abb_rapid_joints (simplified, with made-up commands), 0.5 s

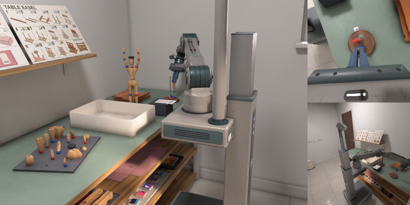R joints 64 62 1 48 16 90 -141, 398 -526 138, 11 43 -89, 97 -26 -1, 5. Torso joints 481. Base. Camera -362 1367 564, 42 -86 -27, -90 -43 -3
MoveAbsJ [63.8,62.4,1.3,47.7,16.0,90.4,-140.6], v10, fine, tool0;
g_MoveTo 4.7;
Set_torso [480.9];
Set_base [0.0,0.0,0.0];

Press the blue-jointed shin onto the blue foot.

MoveAbsJ [62.5,64.1,1.7,45.7,16.3,90.0,-139.0], v50, fine, tool0;
g_MoveTo 0.0;
